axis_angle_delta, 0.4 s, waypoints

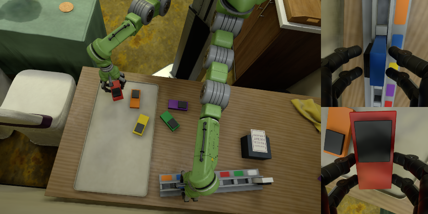R 572 45 100, -5 16 -99, 93 -34 -10, 46, tips 18 -31 146, 18 31 146, -18 31 146, -18 -31 146. L 581 639 109, 6 9 -99, -55 -83 -11, 37, tips 19 27 146, 18 -26 146, -18 -26 146, -18 26 146. Base. Camera 731 505 981, -30 -24 -92, -80 60 10

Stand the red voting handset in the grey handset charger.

right position: -2.0 6.4 2.5; rotation: 0.29 -0.15 0.95 37.4; gripper: 3.1; thumb: 0.0 2.2 -0.7; index: 0.0 -3.2 -1.2; middle: 0.0 -3.2 -1.1; ring: 0.0 3.2 -1.2
left position: -0.3 -1.7 3.3; rotation: -0.87 -0.23 0.43 3.4; gripper: 4.4; thumb: 0.0 0.3 0.0; index: 0.0 -0.4 0.0; middle: 0.0 -0.4 0.0; ring: 0.0 0.4 0.0
